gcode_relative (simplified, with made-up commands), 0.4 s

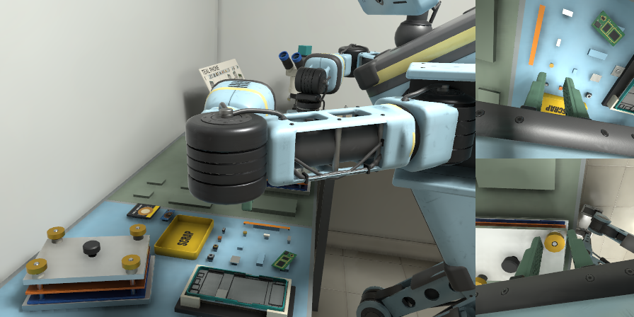R 379 -179 846, 0 -1 -100, -88 -47 0, 38. L 395 199 851, -1 0 -100, -29 96 0, 27. Base. Camera 113 894 1221, 38 -86 -35, -91 -42 3

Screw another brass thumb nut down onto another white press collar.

T1 G91 G1 X-0.6 Y0.9 Z0.1 A0.0 B0.0 C47.9 S38.5
